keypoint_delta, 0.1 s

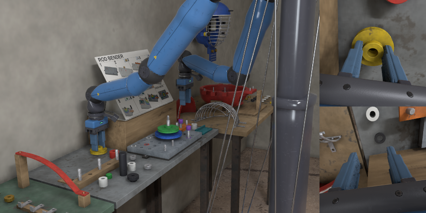R 120 411 1803, 0 100 0, -51 0 -86, 48. L -273 517 1458, 0 100 0, -51 0 -86, 35. Base. Camera 546, -1 23 97, 100 2 0

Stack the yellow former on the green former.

R500480500 L500480500517500530482500470 B500500500
